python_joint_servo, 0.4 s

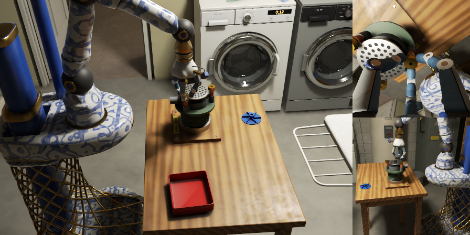R joints 21 10 19 114 -4 56 163, 441 -27 992, 0 0 -100, -96 -29 0, 23, tips 0 -20 147, 16 9 147, -17 10 147. Torso joints 507. Base. Camera 410 -1197 1784, -1 80 -61, 100 -3 -4
arm.servo_j([0.374, 0.175, 0.335, 1.995, -0.069, 0.978, 2.841])
arm.gripper.move(0.023)
arm.move_thumb(0.000, -0.020, 0.147)
arm.move_index(0.016, 0.009, 0.147)
arm.move_middle(-0.017, 0.010, 0.147)
torso.move(0.507)
base.move(0.000, 0.000, 0.000)

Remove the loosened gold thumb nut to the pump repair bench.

arm.servo_j([0.390, 0.177, 0.352, 1.993, -0.072, 0.979, 2.652])
arm.gripper.move(0.005)
arm.move_thumb(0.000, -0.007, 0.142)
arm.move_index(0.004, 0.002, 0.139)
arm.move_middle(-0.003, 0.001, 0.139)
